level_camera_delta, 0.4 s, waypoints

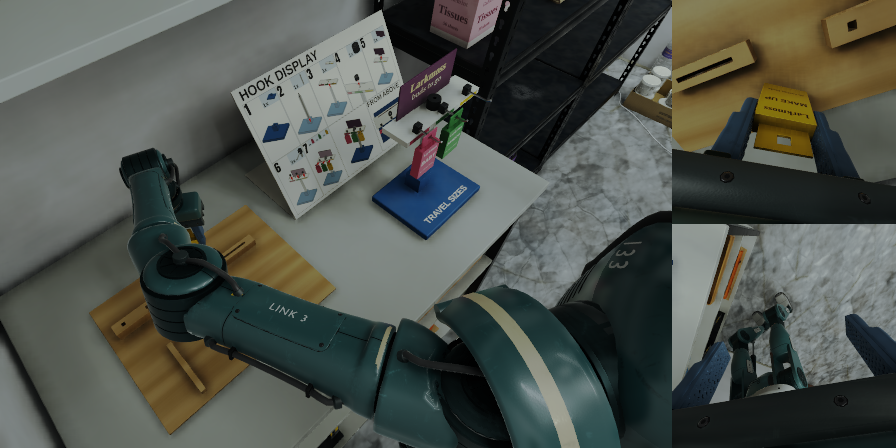R 595 386 516, -1 100 -4, 100 1 -9, 110. L -313 694 459, -1 100 1, -98 0 -19, 50. Base. Camera 756, -2 81 58, 100 2 0

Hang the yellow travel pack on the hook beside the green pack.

L505479500500502500497 B500500500
